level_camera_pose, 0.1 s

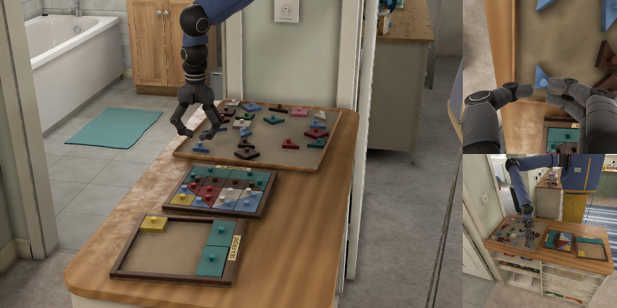R -117 730 1722, -1 100 0, 97 1 -25, 22, tips 0 -23 159, 15 22 160, -15 21 160. Base. Camera 777, -1 42 91, 100 2 0
R471682680499600500597501475022t500500500i500500500m500500500 B500500500

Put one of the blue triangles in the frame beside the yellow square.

R471683680499600500597501474020t500502500i500497500m500497500
